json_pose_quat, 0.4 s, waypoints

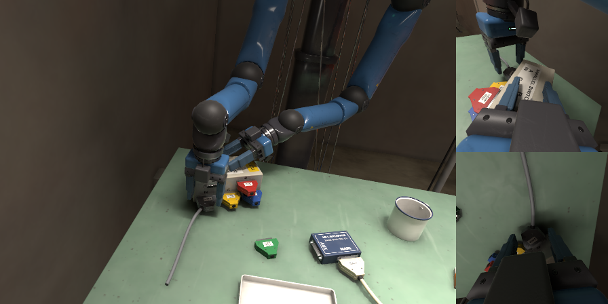R 641 -337 51, -3 1 -100, -15 -99 0, 65. L 524 -297 92, 54 -76 -37, -82 -58 0, 50. Camera 1300 -272 584, -86 -3 -51, -9 99 10
{"right": {"position": [0.641, -0.337, 0.051], "rotation": [0.002, -0.997, 0.076, 0.017], "gripper": 0.065}, "left": {"position": [0.524, -0.297, 0.092], "rotation": [0.258, 0.735, -0.379, 0.500], "gripper": 0.050}}

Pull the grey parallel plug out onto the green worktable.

{"right": {"position": [0.635, -0.337, 0.032], "rotation": [0.002, -0.997, 0.075, 0.020]}, "left": {"position": [0.523, -0.295, 0.072], "rotation": [0.253, 0.741, -0.384, 0.490]}}
